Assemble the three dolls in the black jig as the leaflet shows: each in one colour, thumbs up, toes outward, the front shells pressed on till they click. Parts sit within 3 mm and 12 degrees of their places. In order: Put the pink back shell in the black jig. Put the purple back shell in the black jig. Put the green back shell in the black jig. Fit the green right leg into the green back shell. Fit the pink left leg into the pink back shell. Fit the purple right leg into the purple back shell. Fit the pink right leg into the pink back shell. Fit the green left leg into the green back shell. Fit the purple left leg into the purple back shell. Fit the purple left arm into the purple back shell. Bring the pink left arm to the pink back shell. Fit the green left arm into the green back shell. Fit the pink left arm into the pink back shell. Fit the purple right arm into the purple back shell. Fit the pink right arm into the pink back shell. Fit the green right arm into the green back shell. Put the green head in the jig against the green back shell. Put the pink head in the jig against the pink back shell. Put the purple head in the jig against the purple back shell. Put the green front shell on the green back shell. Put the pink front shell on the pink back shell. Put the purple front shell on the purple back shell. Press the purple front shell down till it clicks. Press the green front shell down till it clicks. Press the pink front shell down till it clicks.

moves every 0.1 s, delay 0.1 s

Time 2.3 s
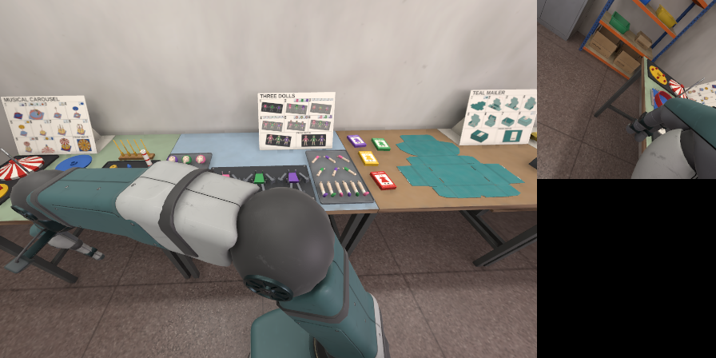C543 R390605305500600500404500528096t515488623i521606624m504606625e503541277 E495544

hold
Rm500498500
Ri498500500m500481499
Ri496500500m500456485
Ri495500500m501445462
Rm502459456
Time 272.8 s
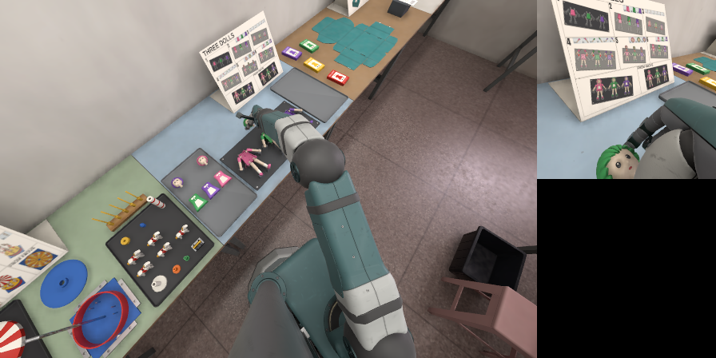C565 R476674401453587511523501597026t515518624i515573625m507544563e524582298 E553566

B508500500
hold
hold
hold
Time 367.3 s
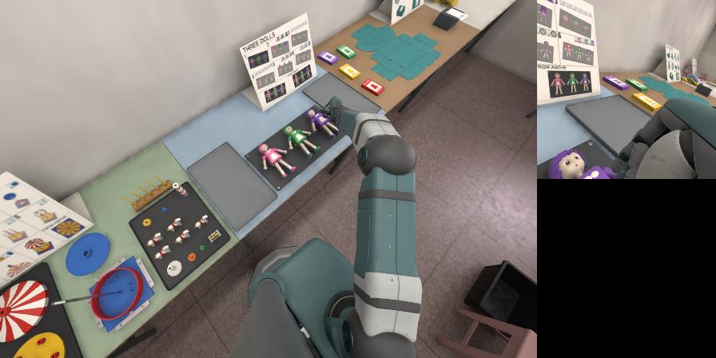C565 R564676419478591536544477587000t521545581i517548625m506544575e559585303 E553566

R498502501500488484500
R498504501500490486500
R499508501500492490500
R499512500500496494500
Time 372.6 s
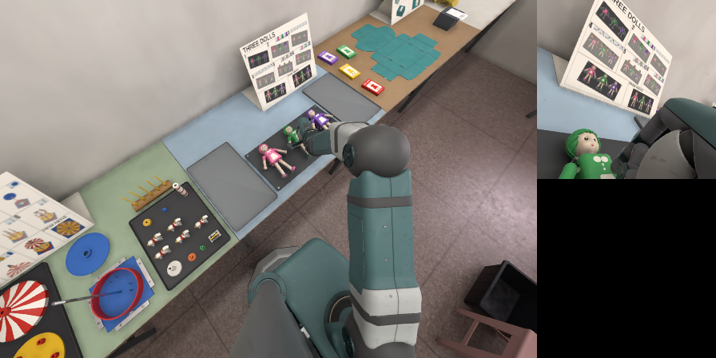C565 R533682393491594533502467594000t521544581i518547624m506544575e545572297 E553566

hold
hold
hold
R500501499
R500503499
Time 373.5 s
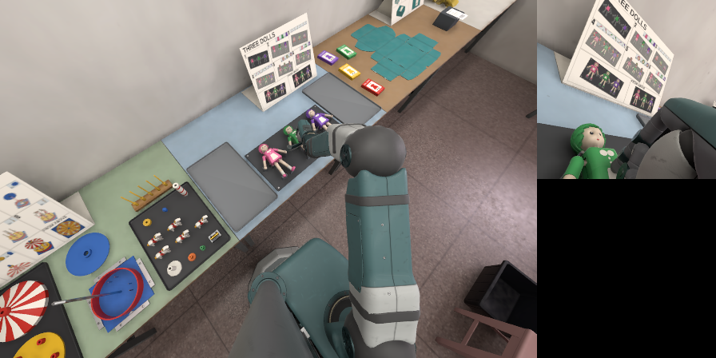C565 R533684393491594534502466594000t521544581i518548625m506544575e545573298 E553566

R501510498
R501512498
R501514498
R501516498
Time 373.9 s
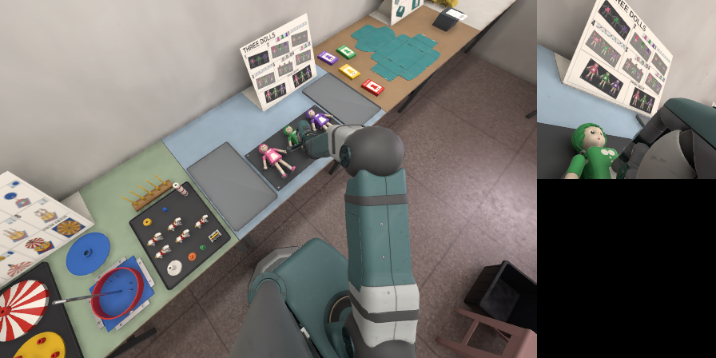C565 R533685394491593535502465594000t521544581i517549625m506544575e545574299 E553566

R501518498
R500501502499500500500
R501501502498500500500i500498499
Ri500497499
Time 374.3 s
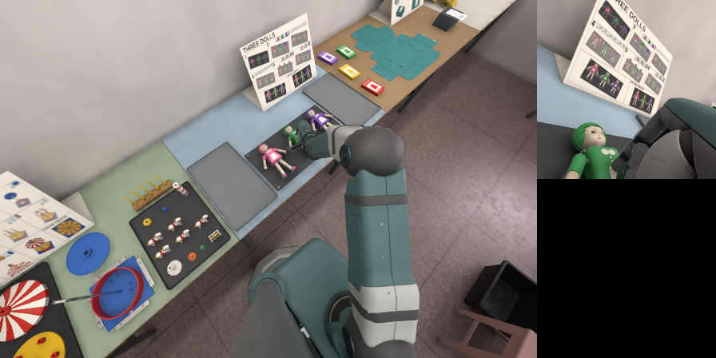C565 R533684393491593535502465594000t521544581i517547624m506544575e545573298 E553566

hold
Ri500497499
Ri500498499
R500501499499500500500
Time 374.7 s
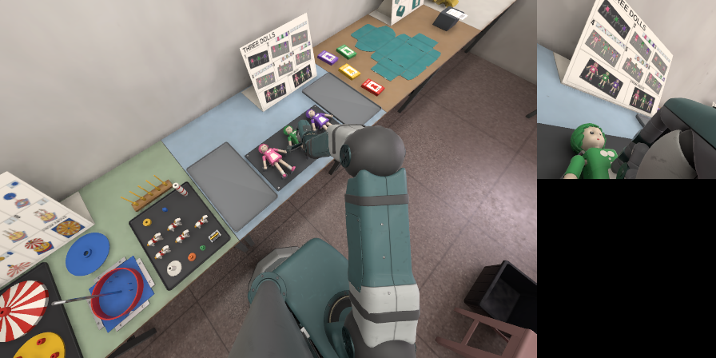C565 R533685393491593535503465594000t521544581i517547624m506544575e545573298 E553566

R501496498498500499500
R501489499i500497499
R500477500
R500468500500500500500i500500501
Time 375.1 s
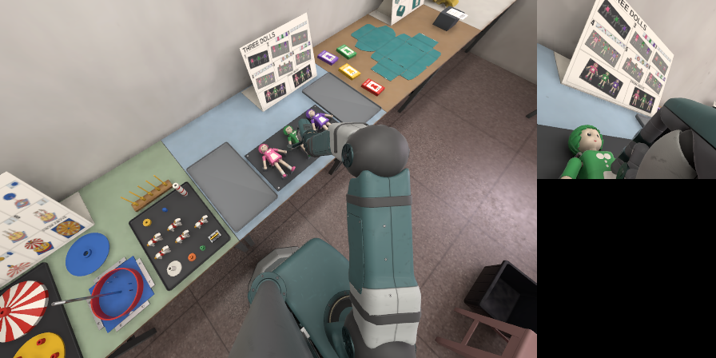C565 R534680393491594533502467594000t521544581i518546624m506544575e545570296 E553566

R500463500i500502501
R500466500
R500478500
hold
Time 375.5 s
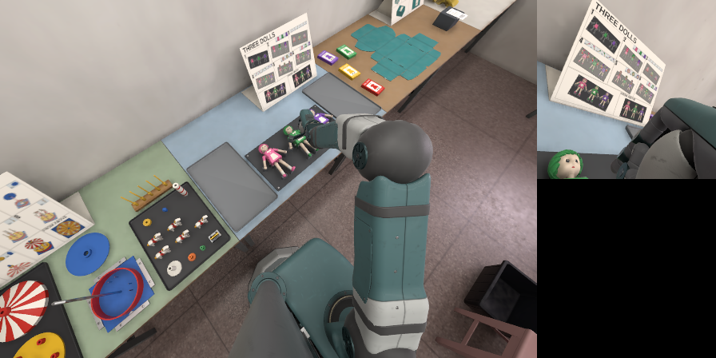C565 R534667393491594533502467594000t521544581i518548625m506544575e545561291 E553566

R500499500
hold
R499500499
R493502495500499500500
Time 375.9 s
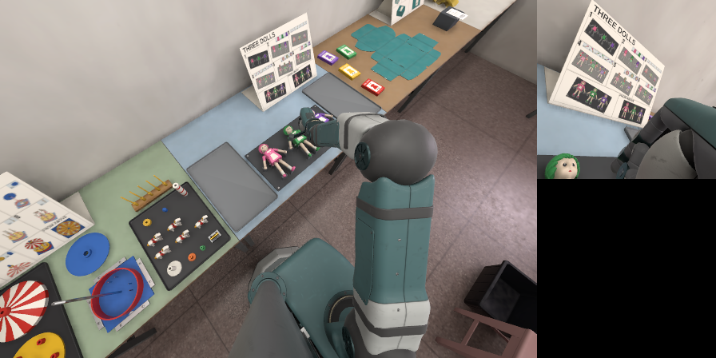C565 R533667393491594533502467594000t521544581i518548625m506544575e545561291 E553566

R486504490500498500500
R475507482500496500500
R466509475500494500500
R462511470500493500500
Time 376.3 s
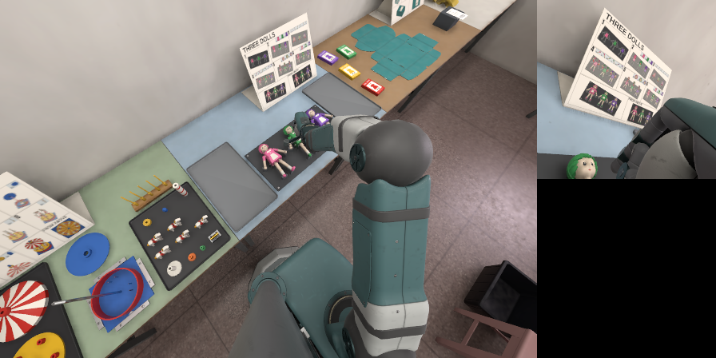C565 R524670386489594532497467594000t521544581i518548625m506544575e541560289 E553566

R461512468500492500500
R462512466500492500500
R464512466500492500500
R470513471500494501500
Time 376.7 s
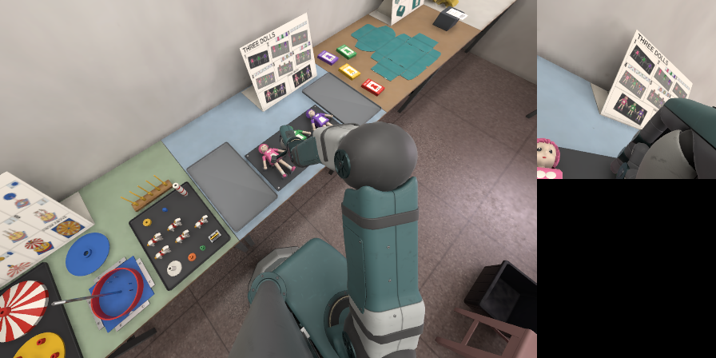C565 R510675373486594531486467593000t521544581i518548625m506544575e535559287 E553566

R478514479500496501500
R488516488500497500500
R494516495
R498512499
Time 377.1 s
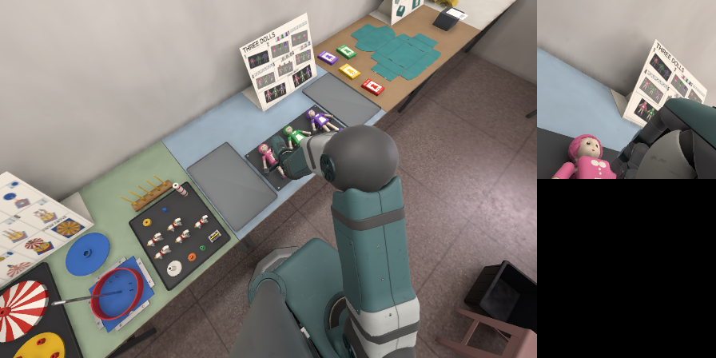C565 R504681367485594531482467593000t521544581i518548625m506544575e531561289 E553566

R499508500
hold
hold
hold
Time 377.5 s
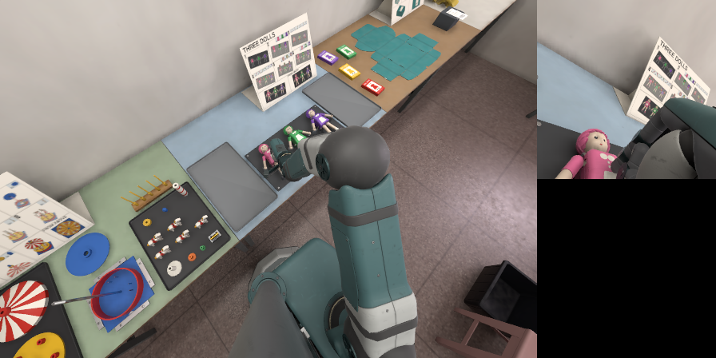C565 R504683367485594531482467593000t521544581i518548625m506544575e531563290 E553566

hold
R500501499
R500503499
R501505499
R501506499
R501506499
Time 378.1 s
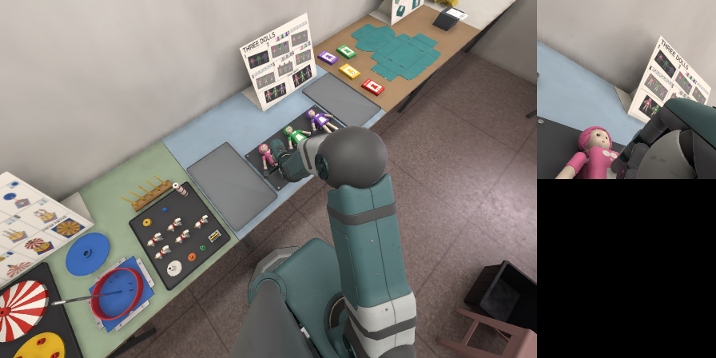C565 R504684367485594531482466593000t521544581i518548625m506544575e530564290 E553566

R500506499
R500508499
R500511499499500500500
R501513498
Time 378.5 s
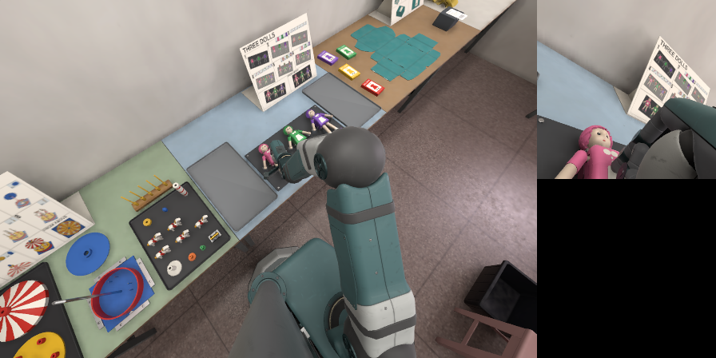C565 R504685367484593532482465592000t521544581i517548625m506544575e530565291 E553566

R501515498i499499500
R501517498
R500501502499500500500
R500501502i500498499
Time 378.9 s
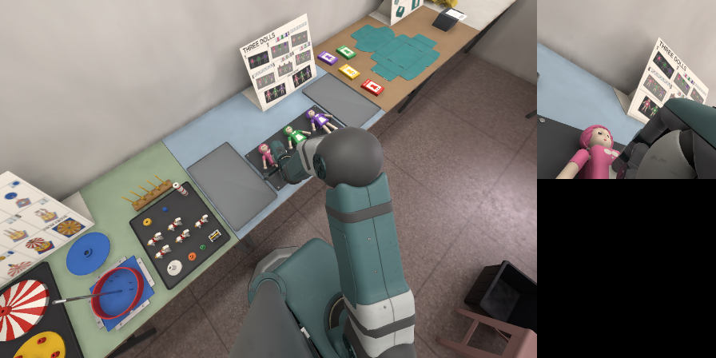C565 R504685367484593532483465592000t521544581i517550625m506544575e530565292 E553566

Ri500497499
Ri500499500
Ri500499500
Ri500498499
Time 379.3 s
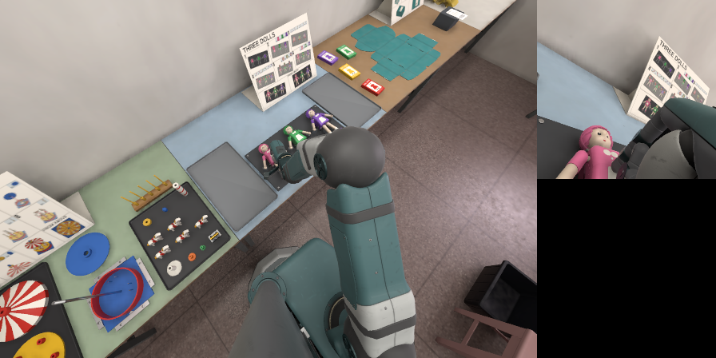C565 R504685367484593532483465592000t521544581i517548625m506544575e530565291 E553566

R501499499498500499500
R501494499
R500485500i500499500
R500474500
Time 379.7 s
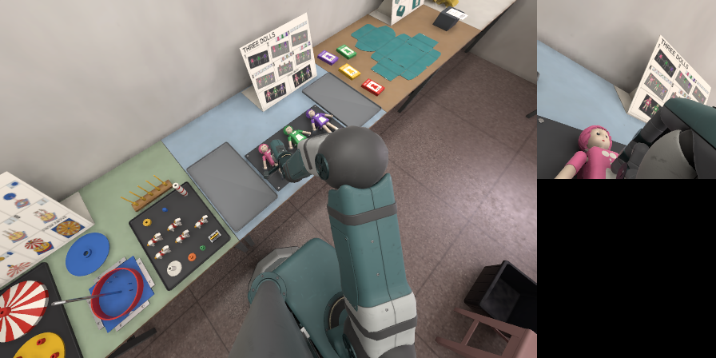C565 R504682366485594531482467593000t521544581i517547624m506544575e531562289 E553566

R500466500
R500463500i500501500
R500468500
R500482500i500501500
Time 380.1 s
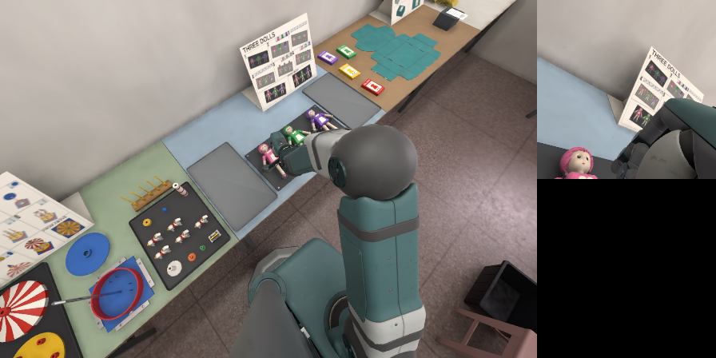C565 R504668367485594531482467593000t521544580i518546624m506544575e533553282 E553566

hold
R500500500
Ri500502501
hold
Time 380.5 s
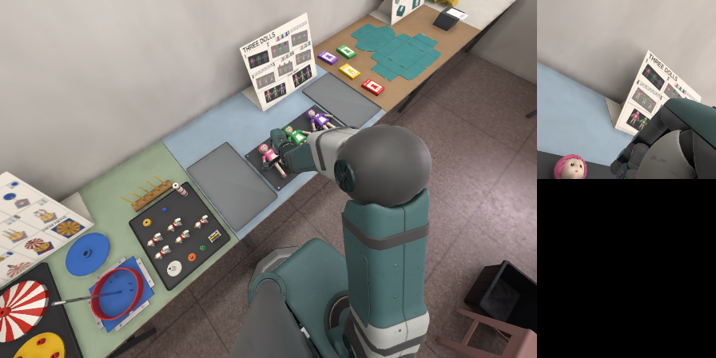C565 R504667366485594531482467593000t521544580i518546624m506544575e533552281 E553566

hold
R501497495
R504492487
R508484475
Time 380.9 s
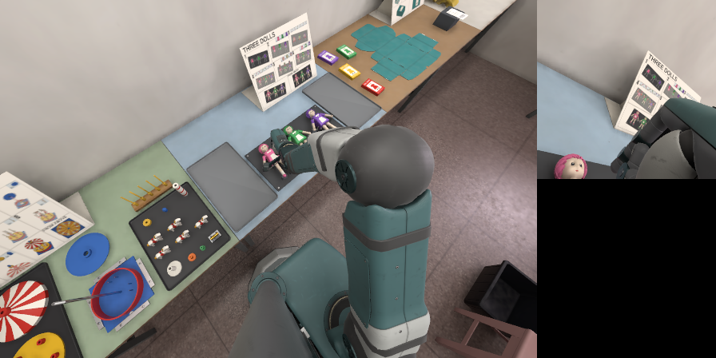C565 R504666364485594531482467593000t521544581i518548625m506544575e534550279 E553566

R511478465
R512475460
R513474459
R511479466
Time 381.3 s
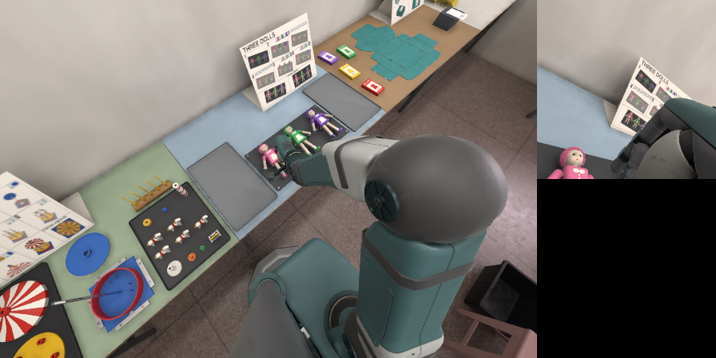C565 R509657351485594531483466593000t521544581i518548625m506544575e536542270 E553566

R508485475
R504493487
hold
hold
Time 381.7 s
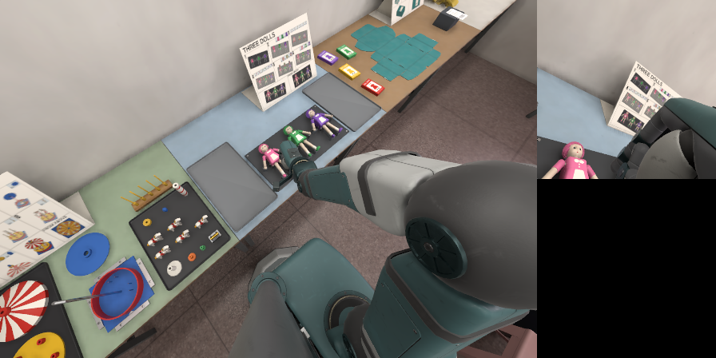C565 R512652343485594531483467593000t521544581i518548625m506544575e540535259 E553566

R500500500500500501500
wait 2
R500500500500500500500
Rt500500505i499506502m500500502
Rt499495525i499523505m499502517
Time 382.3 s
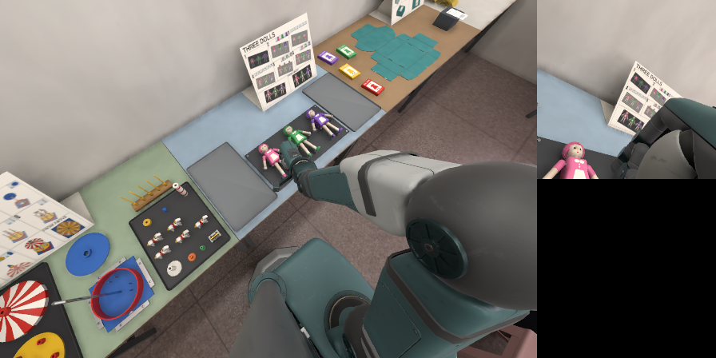C565 R511652342484594531483467593000t521544581i518548625m506544575e539535259 E553566

Rt496473541i501537504m498521540
Rt495449536i502545499m498544545
Rt496452519i504537496m499554532
Rt498469502m500543511
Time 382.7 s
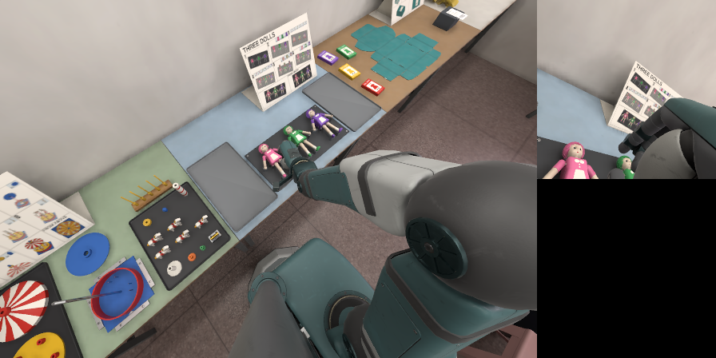C565 R511652343484594531483467593056t516510625i518590628m504572621e539535259 E553566

Rt499486497m500524501
Rm500510499
hold
hold
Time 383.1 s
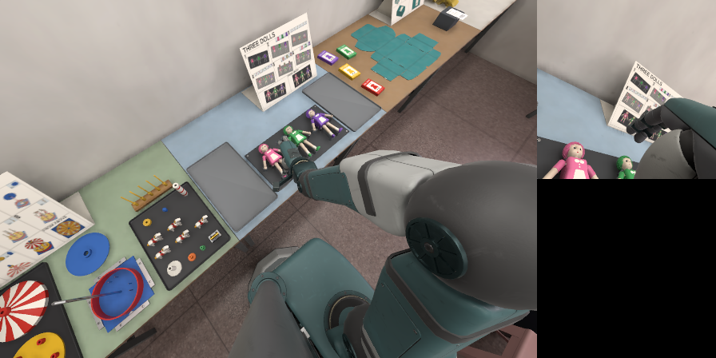C565 R511652343484594531483467593096t515488623i521605624m504606625e539535259 E553566

hold
hold
hold
hold
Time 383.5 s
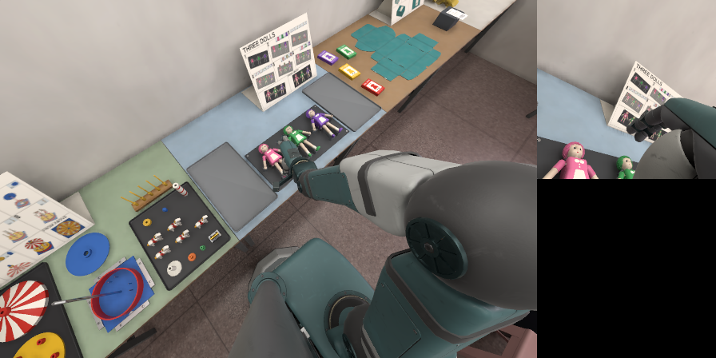C565 R511652343484594531483467593096t515487623i521605624m504606625e539535259 E553566

hold
hold
hold
hold
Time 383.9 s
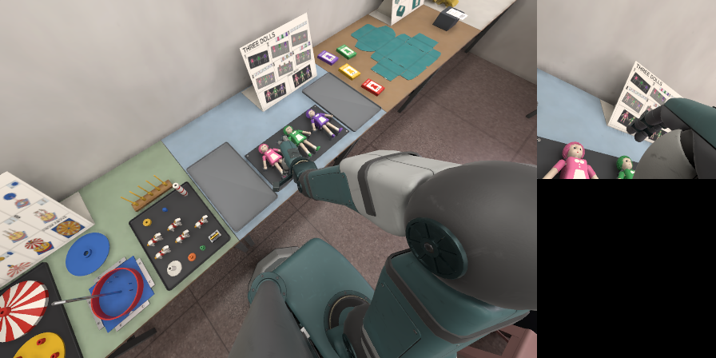C565 R511652343484594531483467593096t515487623i521605624m504606625e539535259 E553566

done
